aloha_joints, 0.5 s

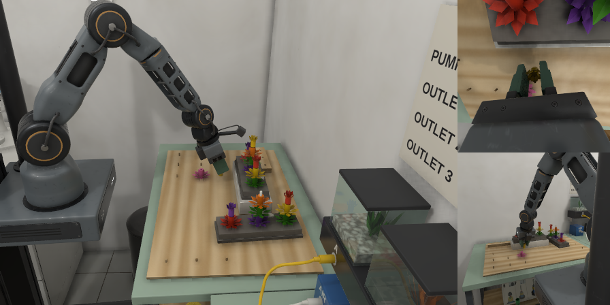R joints -18 28 117 -23 13 -146, 513 129 62, 39 3 -92, 9 -100 0, 23. Torso joints 521. Base. Camera 386 -848 613, 14 88 -45, 99 -14 3
[-0.311, 0.496, 2.049, -0.394, 0.224, -2.556, 0.24, 0.521, 0.000, 0.000, 0.000]

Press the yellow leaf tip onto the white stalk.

[-0.112, 0.264, 2.159, -0.294, 0.344, -2.632, 0.00, 0.521, 0.000, 0.000, 0.000]
